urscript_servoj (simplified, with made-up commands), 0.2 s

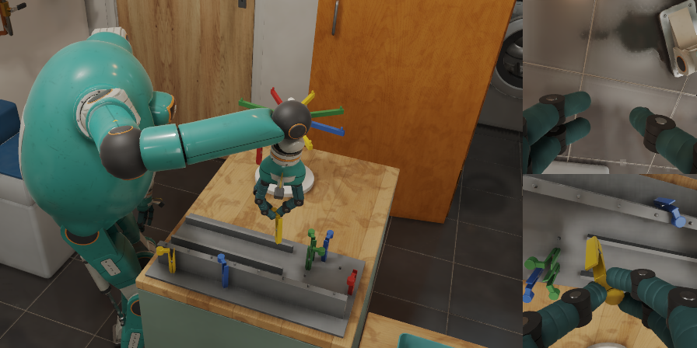R joints 127 109 -106 89 -66 100 21, 368 -518 1104, -4 12 -99, -96 26 7, 2, tips 0 -10 144, 12 5 145, -12 13 146. L joints 17 39 -89 58 -148 18 -47, 66 331 372, -7 -6 -100, -36 -93 8, 30, tips 0 24 146, 12 -23 147, -12 -23 147. Torso joints 469. Base. Camera 132 -1375 1829, 19 79 -58, 98 -20 5
right: servoj([2.2110, 1.8939, -1.8535, 1.5610, -1.1576, 1.7411, 0.3628])
right: rq_move(250)
right: set_thumb([0.000, -0.010, 0.144])
right: set_index([0.012, 0.005, 0.145])
right: set_middle([-0.012, 0.013, 0.146])
left: servoj([0.2991, 0.6796, -1.5461, 1.0092, -2.5875, 0.3134, -0.8276])
left: rq_move(195)
left: set_thumb([0.000, 0.024, 0.146])
left: set_index([0.012, -0.023, 0.147])
left: set_middle([-0.012, -0.023, 0.147])
set_torso([0.469])
set_base([0.000, 0.000, 0.0000])

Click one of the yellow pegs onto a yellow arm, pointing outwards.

right: servoj([2.3237, 1.7765, -1.9272, 1.5410, -1.0929, 1.7309, 0.4981])
right: rq_move(255)
right: set_thumb([0.000, 0.017, 0.127])
right: set_index([0.012, -0.017, 0.133])
right: set_middle([-0.012, -0.013, 0.133])
left: servoj([0.2992, 0.6778, -1.5484, 1.0060, -2.5850, 0.3117, -0.8286])
left: rq_move(193)
